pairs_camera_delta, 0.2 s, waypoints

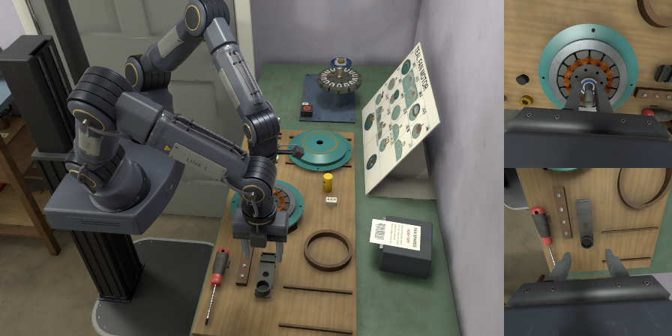R 24 189 1021, 7 75 66, 99 5 -16, 60. L 38 69 1252, 7 75 66, -15 66 -74, 24. Base. Camera 958, -6 -75 -66

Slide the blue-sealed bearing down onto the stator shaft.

R: position x=+0 y=+0 z=+0 rotation rx=+0.1 ry=+0.0 rz=+0.0 | L: position x=+1 y=+14 z=+12 rotation rx=+0.0 ry=+0.0 rz=+0.1 | base forward=+0 left=+0 turn_left=+0.0
